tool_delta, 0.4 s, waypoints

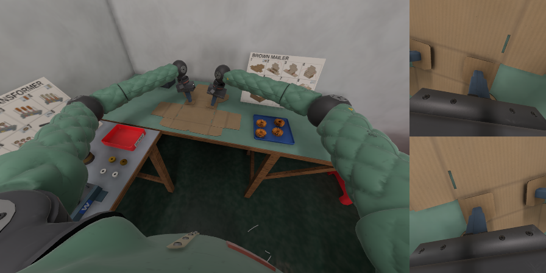R 53 532 766, -21 98 6, -94 -22 24, 0. L -101 532 807, 22 97 -6, -94 22 25, 0. Base. Camera 552, 0 75 66, 100 0 0

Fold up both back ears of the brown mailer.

R501492448510501500501 L501509448490500500500 B500500500
